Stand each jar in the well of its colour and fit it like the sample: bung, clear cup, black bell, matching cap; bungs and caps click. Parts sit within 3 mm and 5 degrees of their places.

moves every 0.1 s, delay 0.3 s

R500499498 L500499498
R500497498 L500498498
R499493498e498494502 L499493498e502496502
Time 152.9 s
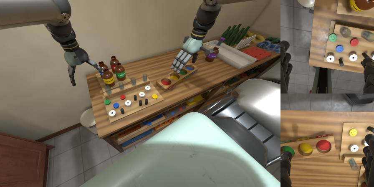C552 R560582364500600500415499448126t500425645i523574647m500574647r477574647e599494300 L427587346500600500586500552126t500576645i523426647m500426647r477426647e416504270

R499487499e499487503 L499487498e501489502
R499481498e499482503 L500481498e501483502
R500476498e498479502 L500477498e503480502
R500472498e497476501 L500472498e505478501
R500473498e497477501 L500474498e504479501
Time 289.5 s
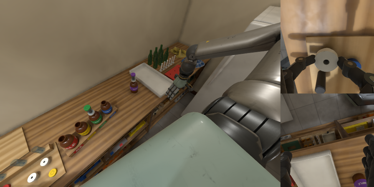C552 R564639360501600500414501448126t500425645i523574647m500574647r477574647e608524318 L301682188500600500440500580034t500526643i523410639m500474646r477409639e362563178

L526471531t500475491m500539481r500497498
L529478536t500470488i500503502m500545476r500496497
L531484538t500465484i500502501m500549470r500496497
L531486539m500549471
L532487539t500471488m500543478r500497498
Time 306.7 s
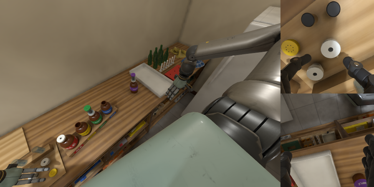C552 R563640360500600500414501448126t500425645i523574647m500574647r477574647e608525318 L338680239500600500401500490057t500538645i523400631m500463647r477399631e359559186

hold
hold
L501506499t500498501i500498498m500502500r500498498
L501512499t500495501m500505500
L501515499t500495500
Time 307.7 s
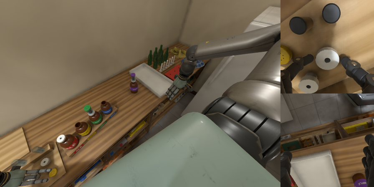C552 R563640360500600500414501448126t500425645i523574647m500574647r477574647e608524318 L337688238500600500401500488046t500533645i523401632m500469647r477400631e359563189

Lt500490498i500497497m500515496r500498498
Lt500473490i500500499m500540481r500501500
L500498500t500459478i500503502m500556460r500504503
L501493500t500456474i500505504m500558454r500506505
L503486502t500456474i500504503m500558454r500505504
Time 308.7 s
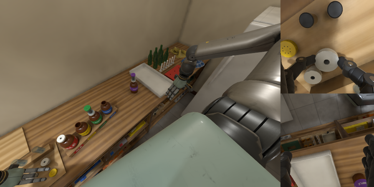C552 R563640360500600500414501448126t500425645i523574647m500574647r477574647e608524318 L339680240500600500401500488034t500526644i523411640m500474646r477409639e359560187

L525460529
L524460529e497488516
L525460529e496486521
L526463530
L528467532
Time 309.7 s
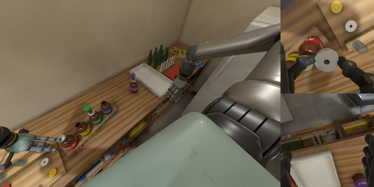C552 R563639360500600500415501448126t500425645i523574647m500574647r477574647e608524318 L368641275500600500401500488034t500526644i523416643m500474646r477412641e357545207

L532506540e513500550
L531511536e515507547
L527513532e516509542
L521514525e515508534
L515512517e511508523
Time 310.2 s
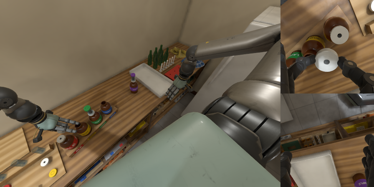C552 R563640360500600500414501448126t500425645i523574647m500574647r477574647e607525317 L386642297500600500401500488034t500526644i523416643m500474646r477412641e363541233

L508506507
L502501501
hold
hold
hold
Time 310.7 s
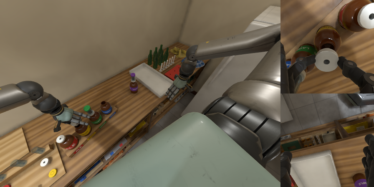C552 R563640360500600500414500448126t500425645i523574647m500574647r477574647e607524317 L393647306500600500401500488034t500526644i523416643m500474646r477412641e368544243

hold
L499506498
L498513497
L499515497
L499512498
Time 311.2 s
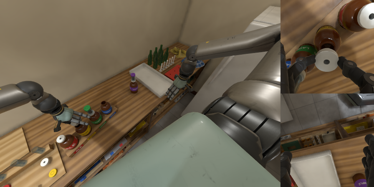C552 R563640360500600500415500448126t500425645i523574647m500574647r477574647e607524317 L393647306500600500401500488034t500526644i523416643m500474646r477412641e368544244

L499508498
L500502499
hold
hold
L499506499
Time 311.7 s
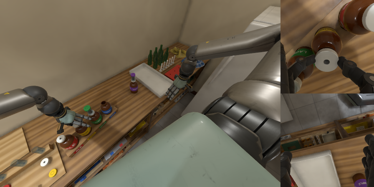C552 R563640360500600500415500448126t500425645i523574647m500574647r477574647e608524317 L393654305500600500401500488034t500526644i523416643m500474646r477412641e368548244

L499513499
L500514498
L499515497
L499515497m500558456r500501500
L499513496
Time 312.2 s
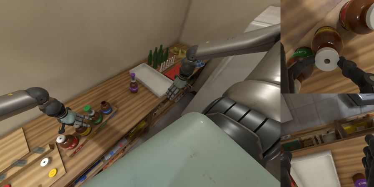C552 R563640360500600500414500448126t500425645i523574647m500574647r477574647e607524318 L392656306500600501401500488033t500526643i523416643m500475645r477412641e368549245

L499506496
L499500496m500558458r500504502
L499499496r500505503
hold
L499500496500499501500
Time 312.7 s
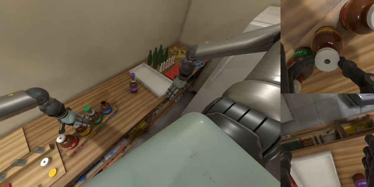C552 R563640360500600500415500448126t500425645i523574647m500574647r477574647e607525318 L392656306500600501401500488033t500526643i523416643m500475645r477414641e368550246

hold
hold
L499500498t500467484i500496498m500549471
Lt500488496i500499499m500520494
Lt500501500i500501500m500500501
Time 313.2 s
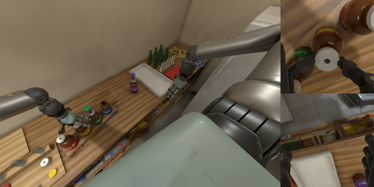C552 R563640360500600500414500448126t500425645i523574647m500574647r477574647e607524317 L393656306500600500401500487033t500526643i523416643m500475645r477419644e368549245

Li500501501
Li500503502m500501500
Lt500500499m500501500
Lt500503500i500498499m500498499r500496498
Lt500508501i500491494m500494500r500490494
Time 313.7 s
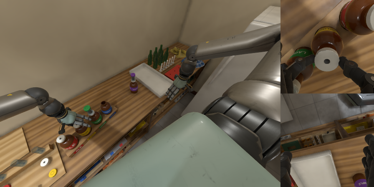C552 R563640360500600500414500448126t500425645i523574647m500574647r477574647e607524317 L393656306500600500401500487038t500528644i523415643m500472646r477419644e368549245

Lt500511501i500487492m500491500r500488493
Lt500508501i500492494r500489493
Li500489492m500496501r500490493
Li500491493r500491492
L500498498i500492493r500493494
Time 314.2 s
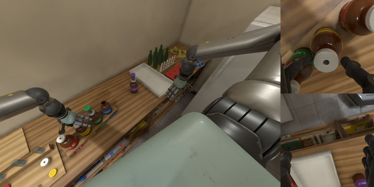C552 R563640360500600500414500448126t500425645i523574647m500574647r477574647e608524317 L392656305500600500401500487052t500535644i523409639m500466646r477409639e368549245

L499492498r500496497
L498485497i500498498
L496480494r500496496
L492480489i500498498r500497497e495486489
L483482482500499500500i500496496r500498498e492485482
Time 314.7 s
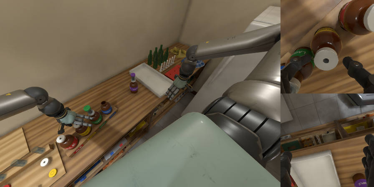C552 R563640360500600500414500448126t500425645i523574647m500574647r477574647e608524317 L392653305500600500401500487057t500538644i523401633m500463647r477400632e367548244

L475486474e488490472
L468489467500498500500i500497498
L465493462
L463495461500498500500i500496496
L464497461500498500500i500498498
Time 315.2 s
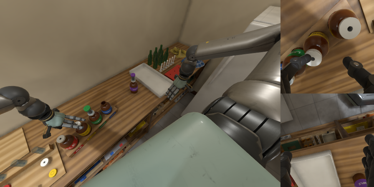C552 R563640360500600500414500448126t500425645i523574647m500574647r477574647e607524317 L382645295500600500401500485057t500538644i523401632m500463647r477398629e362542230

L465499462500498500500
L465502463500498500500e497501466
L467508465499498500500
L470514469500498500500
L475527473
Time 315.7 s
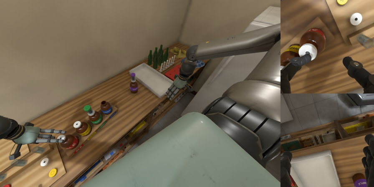C552 R563639360500600500414500448126t500425645i523574647m500574647r477574647e608524318 L362643275500600500402500482057t500538644i523398629m500463647r477398629e357542207

L480538478500499500500
L484545482
L487545486
L490544488
L491539490500499501500
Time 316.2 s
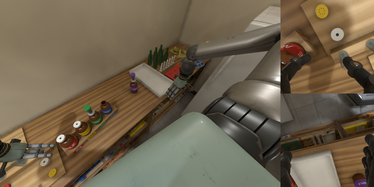C552 R563639360500600500415501448126t500425645i523574647m500574647r477574647e608524318 L350657262500600500402500479057t500538644i523398629m500463647r477398629e357547199

L493531492
L495524493
L498512496
hold
hold
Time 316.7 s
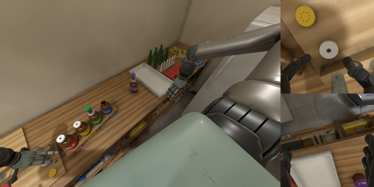C552 R563639360500600500414501448126t500425645i523574647m500574647r477574647e608524317 L344679257500600499402500478057t500538644i523398629m500463647r477398629e357558202

hold
hold
L500506500t500499501m500502500
L500512500t500495501m500505500
L500515499
L500514499t500495500m500505500
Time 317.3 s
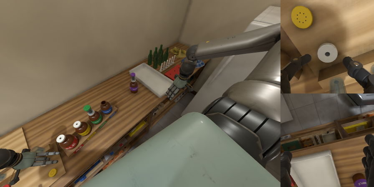C552 R563639360500600500415501448126t500425645i523574647m500574647r477574647e608524318 L344681257500600500402500478057t500538644i523398629m500463647r477398629e357559203

L501509499t500495500m500505500
Lt500494500m500506500
Lm500506500
Lt500494500m500506500
Lt500499499m500502499
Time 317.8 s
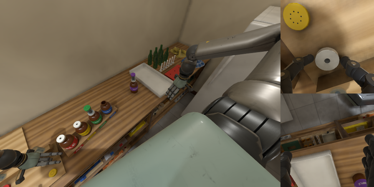C552 R563639360500600500414501448126t500425645i523574647m500574647r477574647e608524317 L344687256500600500402500478046t500533645i523398629m500469647r477398629e358562206

Lt500482494i500503502m500527490r500503502
L500498499t500466484i500506505m500549471r500506505
L501490500t500455474i500506505m500559454r500506505e500500496
L502480501i500506505m500557456r500506505e500496489
L504470502i500506505m500558455r500506505
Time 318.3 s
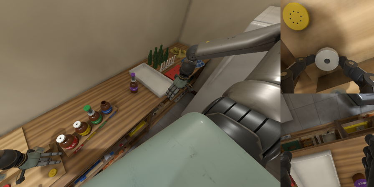C552 R563639360500600500415501448126t500425645i523574647m500574647r477574647e608524317 L344687257500600500402500478036t500528645i523399631m500474646r477399630e358562205

L507461506i500507505r500507505
L509454509t500458476i500507504r500507504
L510451510i500507504r500507504
L512448513i500507504r500507504
L514450514i500507504r500507504e499479503
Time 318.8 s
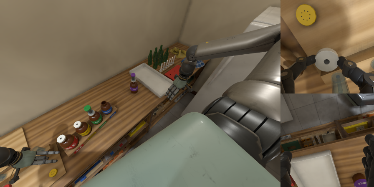C552 R564640360500600500415501448126t500425645i523574647m500574647r477574647e608525318 L345675258500600500402500478033t500526644i523407637m500475646r477407637e357558200

L518456519i500507504r500507504e500480513
L523464525i500506503r500506503e500486521
L528473531e500489528
L532479536e502487537
L535482538e505482543
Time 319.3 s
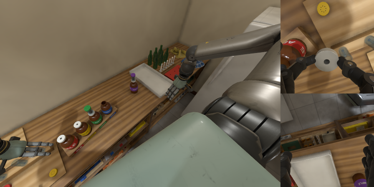C552 R563640360500600501415501448126t500425645i523574647m500574647r477574647e608525318 L352650267499600500402499478033t500526644i523418643m500475646r477418643e357548199

L535483537e508480544
L534483537e510484543
L534484537e513484543
L533484536e517481543
L532483536
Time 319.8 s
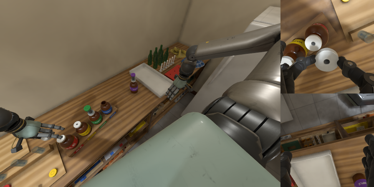C552 R563640360500600500414501448126t500425645i523574647m500574647r477574647e608525317 L371637288499600500402499479033t500526644i523421645m500475646r477421645e360538222

L533483537
L534484538e524487541
L534485537e529483541
L534485537e530487538
L534489537e531496538
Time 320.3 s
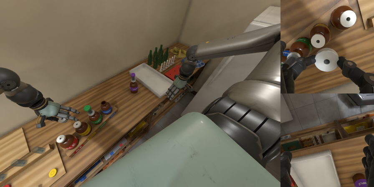C552 R563640360500600500414501448126t500425645i523574647m500574647r477574647e607524317 L388629306500600500402499478033t500526644i523421645m500475646r477421645e368532240

L534493538e533501538
L533503536e535506537
L531513534
L526525529
L524534526
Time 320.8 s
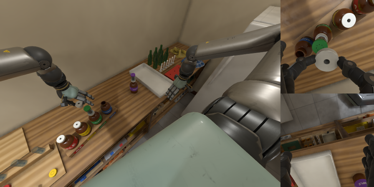C552 R563640360500600500414501448126t500425645i523574647m500574647r477574647e607525317 L409623330500600499402500478033t500526644i523421645m500475646r477421645e388528265

L520537522
L517535518502501500500
L512528513
L509521508501500500500
L504511503
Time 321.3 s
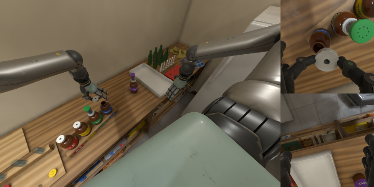C552 R563640359500600500414500448126t500425645i523574647m500574647r477574647e607524317 L421637344500600499402500478033t500526644i523421645m500475646r477421645e402538277

L501503500
hold
hold
hold
hold
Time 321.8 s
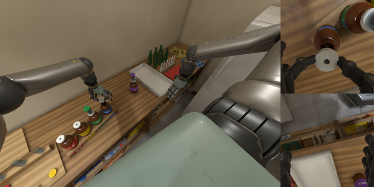C552 R563640359500600500414500448126t500425645i523574647m500574647r477574647e607524317 L426647349500600500402500479033t500526644i523421645m500475646r477421645e408546281

L500499497
hold
hold
hold
L499505497
L499512497
